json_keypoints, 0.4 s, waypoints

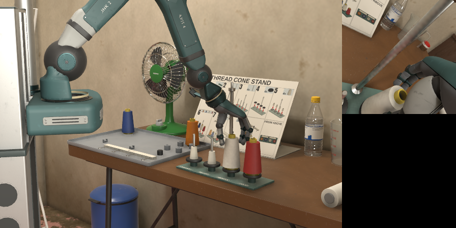R 553 61 864, 0 0 -100, 100 9 0, 50, tips 15 14 124, 24 79 125, 6 79 126. Base. Camera 114 -1384 1233, 17 97 -19, 99 -17 0
{"arm": {"points": [552.7, 61.2, 983.9, 518.1, 57.7, 863.9, 587.5, 64.3, 863.9], "thumb": [15.0, 14.2, 124.3], "index": [23.7, 78.7, 125.3], "middle": [6.1, 79.3, 125.7]}, "base": [0.0, 0.0, 0.000]}

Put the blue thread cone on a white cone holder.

{"arm": {"points": [523.4, 71.5, 1031.3, 488.9, 67.2, 911.3, 558.4, 75.7, 911.4], "thumb": [15.0, 14.4, 124.3], "index": [23.7, 78.9, 125.3], "middle": [6.0, 79.4, 125.7]}}
